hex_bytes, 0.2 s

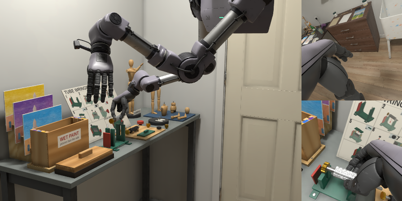R -160 458 1877, -11 93 -34, -88 7 47, 18, tips 14 30 124, 22 63 126, 5 63 125, -12 42 56, -28 39 51. L -186 228 1226, -12 99 -2, -16 0 99, 96, tips 15 12 123, 26 -105 124, 5 -106 125, -16 -106 122, -40 -102 103. Base. Camera 601, 0 20 98, 100 0 0

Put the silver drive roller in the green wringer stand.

82580684380C827817F6B800800800800800800800800800800800800800800800800800800800800800000800800800800800800800800800800800800800800800800800800
